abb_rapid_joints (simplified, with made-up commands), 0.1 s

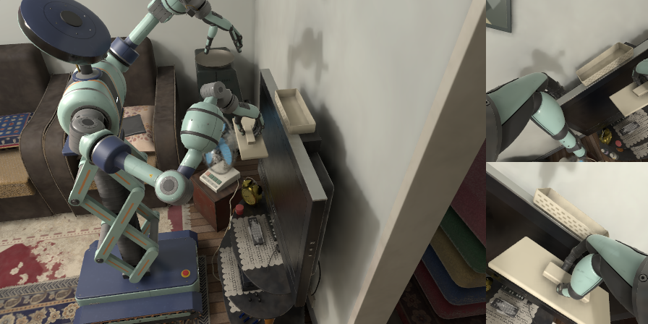R joints 72 41 -42 111 -126 98 -135, 584 -187 676, 9 4 -100, 99 7 9, 23, tips 15 25 124, 21 64 125, 4 62 125, -13 62 122. L joints 130 18 -85 83 -88 97 -115, 523 31 880, 0 0 -100, -100 0 0, 96, tips 15 12 123, 21 -106 124, 4 -106 125, -13 -107 122. Torso joints 438. Camera 415 -1203 1416, 11 75 -65, 99 -15 -1
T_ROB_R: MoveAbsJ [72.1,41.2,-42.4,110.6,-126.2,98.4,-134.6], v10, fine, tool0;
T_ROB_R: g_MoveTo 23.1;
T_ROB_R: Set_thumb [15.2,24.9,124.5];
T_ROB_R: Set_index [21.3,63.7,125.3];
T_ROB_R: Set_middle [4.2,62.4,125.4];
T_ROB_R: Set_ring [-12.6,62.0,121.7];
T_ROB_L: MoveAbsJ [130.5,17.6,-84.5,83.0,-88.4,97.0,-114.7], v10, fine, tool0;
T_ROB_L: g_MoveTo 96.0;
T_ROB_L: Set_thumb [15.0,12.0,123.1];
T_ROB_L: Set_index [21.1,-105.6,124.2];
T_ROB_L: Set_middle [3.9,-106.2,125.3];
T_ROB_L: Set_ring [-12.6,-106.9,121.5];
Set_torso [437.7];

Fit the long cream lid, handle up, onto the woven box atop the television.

T_ROB_R: MoveAbsJ [81.6,37.6,-44.2,105.0,-122.6,102.3,-134.8], v400, fine, tool0;
T_ROB_R: g_MoveTo 8.2;
T_ROB_R: Set_thumb [13.9,40.1,120.5];
T_ROB_R: Set_index [21.1,57.0,123.5];
T_ROB_R: Set_middle [3.9,55.9,123.8];
T_ROB_R: Set_ring [-12.6,59.8,121.4];
T_ROB_L: MoveAbsJ [130.6,17.5,-84.5,82.6,-88.3,97.1,-114.9], v20, fine, tool0;
Set_torso [435.7];
